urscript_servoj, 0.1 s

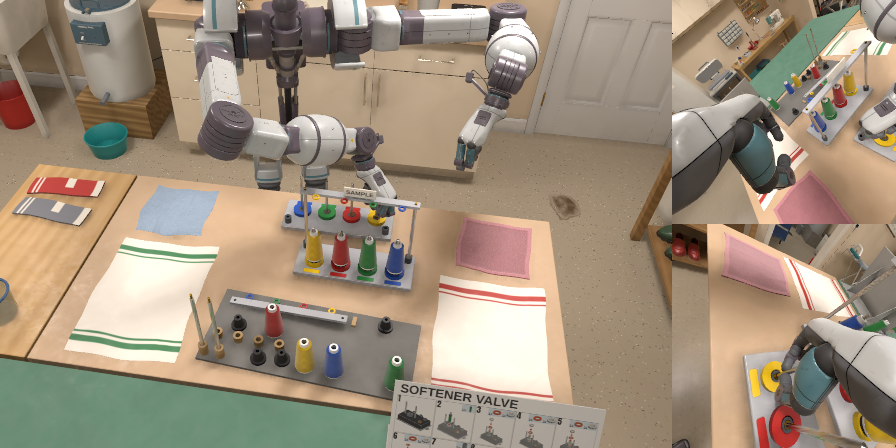R joints 102 0 -116 118 47 -70 96, 393 241 55, -9 -12 -99, 82 56 -14, 0, tips 24 42 133, 28 67 135, 9 56 78. L joints 99 92 -78 116 105 -63 -17, 524 454 335, 0 0 -100, -77 64 0, 15, tips 24 -33 134, 26 -82 136, 8 -55 93. Torso joints 550. Base. Camera 1786 -71 1372, -71 9 -69, 12 99 1
servoj([1.7820, 0.0024, -2.0276, 2.0525, 0.8151, -1.2185, 1.6772]) # right
rq_move(255) # right
set_thumb([0.024, 0.042, 0.133]) # right
set_index([0.028, 0.067, 0.135]) # right
set_middle([0.009, 0.056, 0.078]) # right
servoj([1.7251, 1.6107, -1.3622, 2.0287, 1.8273, -1.1000, -0.3016]) # left
rq_move(224) # left
set_thumb([0.024, -0.033, 0.134]) # left
set_index([0.026, -0.082, 0.136]) # left
set_middle([0.008, -0.055, 0.093]) # left
set_torso([0.550])
set_base([0.000, 0.000, 0.0000])

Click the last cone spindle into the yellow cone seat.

servoj([1.7809, 0.0014, -2.0287, 2.0525, 0.8141, -1.2190, 1.6782]) # right
rq_move(254) # right
set_thumb([0.025, 0.047, 0.131]) # right
set_index([0.029, 0.062, 0.132]) # right
set_thumb([0.024, -0.033, 0.133]) # left
set_index([0.025, -0.082, 0.135]) # left
set_base([0.000, 0.000, 0.0002])
